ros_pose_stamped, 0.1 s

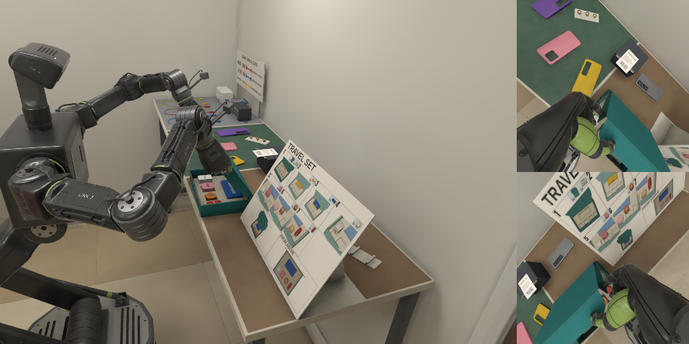R 514 -101 189, 20 80 -57, 43 -59 -68, 33, tips 15 14 124, 14 80 125, 6 43 74, -10 40 66, -21 39 59. L 514 114 189, 23 -79 -57, -42 -60 68, 33, tips 15 -14 124, 15 -80 125, 6 -44 74, -10 -40 66, -21 -39 59. Base. Camera 309 -1076 680, 28 84 -47, 96 -29 6
right_pose: {position: {x: 0.5137, y: -0.1015, z: 0.1886}, orientation: {x: -0.872, y: -0.157, z: -0.189, w: 0.424}}
right_gripper: {position: 0.0332}
right_thumb: {thumb_x: 0.0150, thumb_y: 0.0137, thumb_z: 0.1243}
right_index: {index_x: 0.0144, index_y: 0.0804, index_z: 0.1253}
right_middle: {middle_x: 0.0064, middle_y: 0.0434, middle_z: 0.0743}
right_ring: {ring_x: -0.0097, ring_y: 0.0404, ring_z: 0.0658}
right_little: {little_x: -0.0209, little_y: 0.0395, little_z: 0.0594}
left_pose: {position: {x: 0.5135, y: 0.1135, z: 0.1890}, orientation: {x: 0.873, y: -0.144, z: 0.201, w: 0.420}}
left_gripper: {position: 0.0330}
left_thumb: {thumb_x: 0.0148, thumb_y: -0.0141, thumb_z: 0.1245}
left_index: {index_x: 0.0148, index_y: -0.0804, index_z: 0.1255}
left_middle: {middle_x: 0.0058, middle_y: -0.0437, middle_z: 0.0742}
left_ring: {ring_x: -0.0099, ring_y: -0.0404, ring_z: 0.0660}
left_little: {little_x: -0.0214, little_y: -0.0392, little_z: 0.0592}
base: {forward: 0.0000, left: 0.0000, turn_left: 0.000}

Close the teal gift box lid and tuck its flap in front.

right_pose: {position: {x: 0.5140, y: -0.1006, z: 0.1876}, orientation: {x: -0.872, y: -0.156, z: -0.187, w: 0.425}}
right_gripper: {position: 0.0323}
right_thumb: {thumb_x: 0.0151, thumb_y: 0.0135, thumb_z: 0.1243}
right_index: {index_x: 0.0153, index_y: 0.0791, index_z: 0.1250}
right_middle: {middle_x: 0.0056, middle_y: 0.0434, middle_z: 0.0741}
right_ring: {ring_x: -0.0097, ring_y: 0.0406, ring_z: 0.0659}
right_little: {little_x: -0.0206, little_y: 0.0395, little_z: 0.0593}
left_pose: {position: {x: 0.5136, y: 0.1129, z: 0.1881}, orientation: {x: 0.873, y: -0.142, z: 0.199, w: 0.422}}
left_gripper: {position: 0.0310}
left_thumb: {thumb_x: 0.0147, thumb_y: -0.0144, thumb_z: 0.1245}
left_index: {index_x: 0.0157, index_y: -0.0770, index_z: 0.1262}
left_middle: {middle_x: 0.0058, middle_y: -0.0438, middle_z: 0.0742}
left_ring: {ring_x: -0.0099, ring_y: -0.0403, ring_z: 0.0654}
left_little: {little_x: -0.0209, little_y: -0.0393, little_z: 0.0586}
base: {forward: -0.0001, left: 0.0000, turn_left: 0.000}
